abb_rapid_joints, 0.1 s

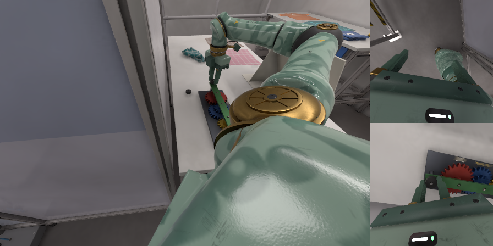R joints 83 108 -75 93 -119 107 -107, 294 -651 938, -2 -1 -100, -85 52 1, 28. L joints 2 132 0 118 144 -73 44, 409 389 999, 1 0 -100, 0 -100 0, 110. Torso joints 248. Base. Head -62 48. Camera 141 -70 1280, 31 -59 -74, -88 -47 0
T_ROB_R: MoveAbsJ [83.4,108.4,-74.7,93.0,-119.5,107.0,-107.3], vmax, fine, tool0;
T_ROB_R: g_MoveTo 28.1;
T_ROB_L: MoveAbsJ [1.7,131.7,0.4,118.5,144.4,-73.1,44.4], vmax, fine, tool0;
T_ROB_L: g_MoveTo 110.0;
Set_torso [247.8];
Set_base [0.0,0.0,0.0];
Set_head [-62.0,48.0];

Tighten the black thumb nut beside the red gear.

T_ROB_R: MoveAbsJ [83.8,108.4,-75.0,93.3,-119.8,106.9,-99.4], vmax, fine, tool0;
T_ROB_R: g_MoveTo 15.1;
T_ROB_L: MoveAbsJ [1.6,131.8,0.4,118.4,144.4,-73.2,44.3], vmax, fine, tool0;
